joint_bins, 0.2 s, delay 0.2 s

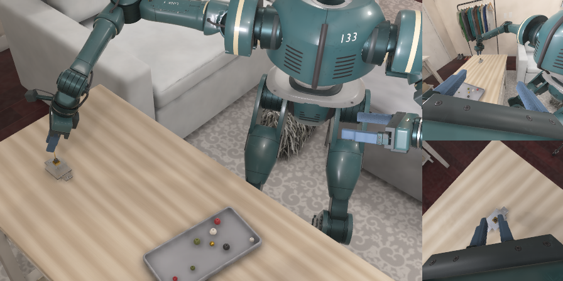R joints 23 95 -35 88 -109 65 66, 393 -661 108, 20 -39 -90, -89 -46 0, 24. L joints 43 34 -12 111 -59 87 -57, 377 102 335, -20 -95 -24, -90 28 -33, 110. Torso joints 284. Base. Camera 1274 7 1119, -69 -18 -70, -25 97 0

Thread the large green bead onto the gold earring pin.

130 118 134 148 120 136 125 61 128 128 128 128 128 128 128 255 128 128 128 128
